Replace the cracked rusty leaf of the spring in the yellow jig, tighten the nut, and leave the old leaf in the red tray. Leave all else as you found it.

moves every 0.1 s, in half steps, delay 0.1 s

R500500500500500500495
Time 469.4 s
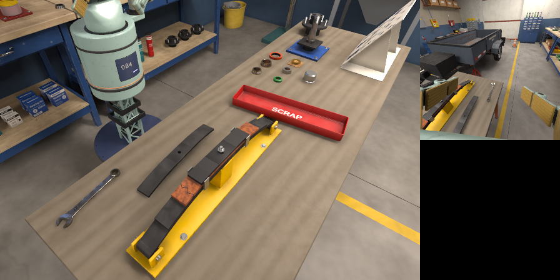C545 R432564420479551417407517534176e401423537

R506504495502508499500
R516510487505518497489
R526516480510526497500
R528520477512534496494
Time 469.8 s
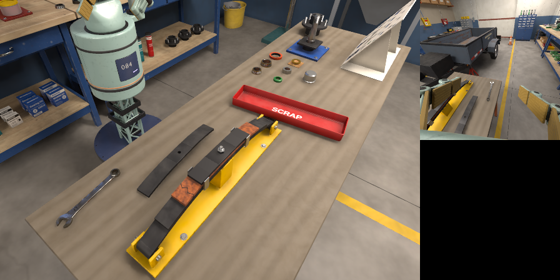C545 R435565418472554420411517543165e405424534

R532522475512536494500
R534522474512536494495
R530520476510536493500
R532522475510534493494
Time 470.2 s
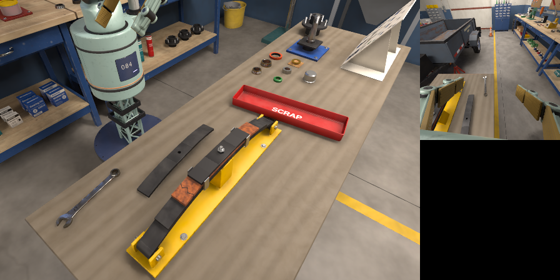C545 R442569413455563437428515567153e419429522

R533522477509534491500
R533522477506534490494
R532522475506534490500
R529522474506534490494
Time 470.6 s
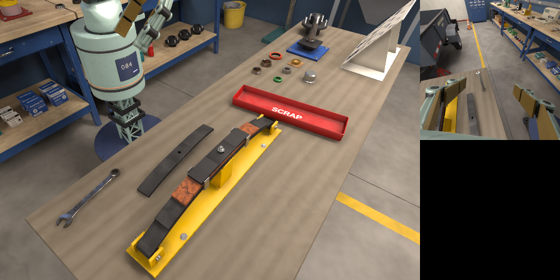C545 R448574408445569453447514584140e431437509

R530522476505534488500
R533522477505534488495
R532522475505534488500
R532522475503534487494
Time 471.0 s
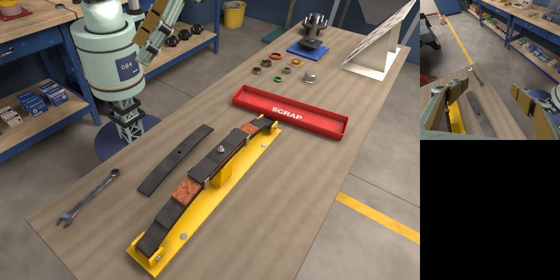C545 R455578403441576474473512596128e439446495

R532522475503536487500
R530520476502536486494
R531522473500534487500
R530522476498534487494
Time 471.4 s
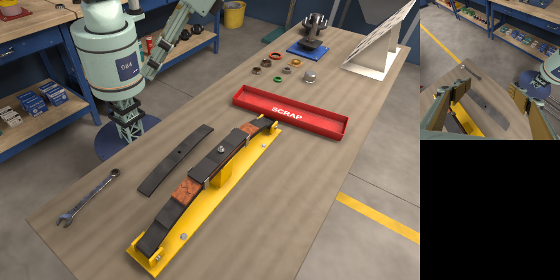C545 R463583397444582493502510599115e444455482

R534524474497534486500
R532522475499534485494
R530522476497536486500
R532522475497536486494
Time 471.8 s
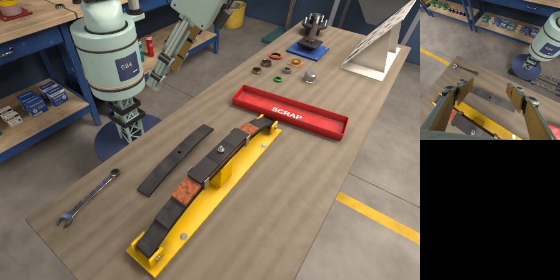C545 R471588391453588508533509594102e446463471

R532522475495534485500
R532522475495534485494
R533522477493536486500
R532522475493536486495
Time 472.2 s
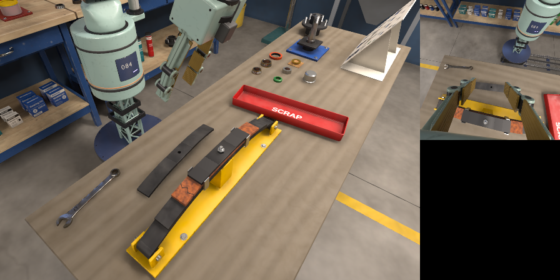C545 R478593387464592516555508583089e446470462

R533520477491536487500
R532520475491536487494
R532522475489536488500
R531522473489536488494
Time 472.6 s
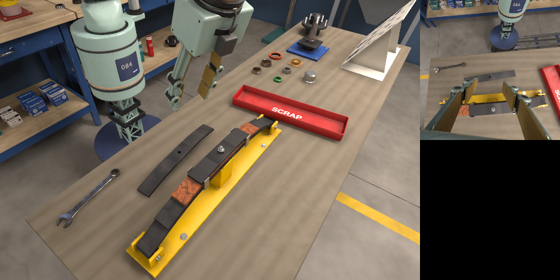C545 R486598380478596519579506561078e445474457

R533522477488536490500
R532520475487536491494
R535520476486536489500
R532520475486536489494
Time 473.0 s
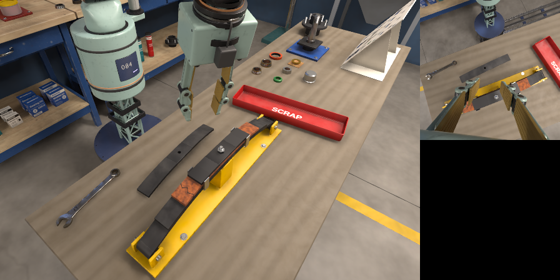C545 R494603375489598516593505536065e444476454

R532520475485536492500
R532520475486536494494
R532522475486534494500
R531524473484534495500
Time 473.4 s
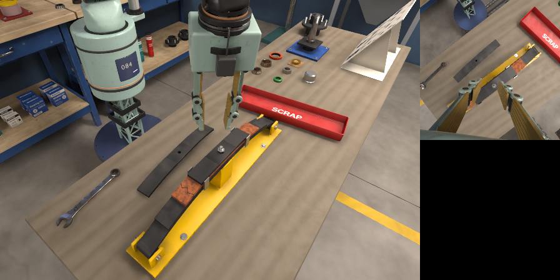C545 R501607369497600509600502508052e445477454

R526528480485530497500
R519534488490520498500
R510528493493512499500
R504512495495504498497
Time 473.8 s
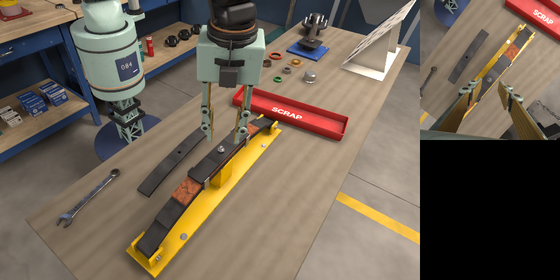C545 R506614365499600502599501489052e448479453

hold
hold
R500502500500500500500
hold
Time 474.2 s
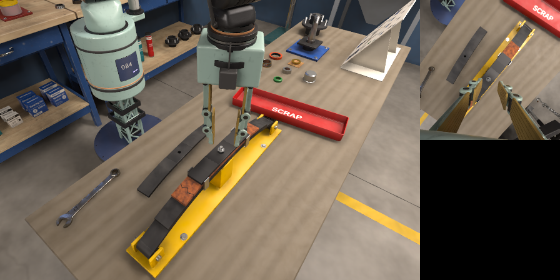C545 R507615365500600500599500488049e448479454

R500500500
hold
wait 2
R496516506500502500488
R494530510500502500481
